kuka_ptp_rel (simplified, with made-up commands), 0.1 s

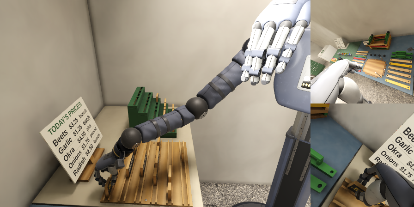R joints 40 24 -10 49 -1 -61 46, 667 -481 57, 0 0 -100, 67 -75 0, 18, tips 15 30 125, 24 63 126, 7 64 125, -10 41 66, -21 39 59. L joints 118 7 -81 87 81 -97 79, 505 -68 535, 0 0 -100, -100 0 0, 96, tips 15 12 123, 21 -106 124, 4 -106 125, -13 -107 122, -28 -104 102. Torso joints 802. Base. Camera 900 52 633, -62 -67 -41, -72 69 -3

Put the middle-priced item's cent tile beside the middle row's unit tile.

R: PTP_REL {A1 0.22, A2 -0.17, A3 -0.08, A4 -0.89, A5 -0.16, A6 0.66, A7 0.11}
R: GRIP(9.4)
R: SET_thumb({thumb_x 0.1, thumb_y 2.2, thumb_z 0.1})
R: SET_index({index_x 0.0, index_y -2.7, index_z 0.1})
R: SET_middle({middle_x 0.0, middle_y -2.2, middle_z 0.1})
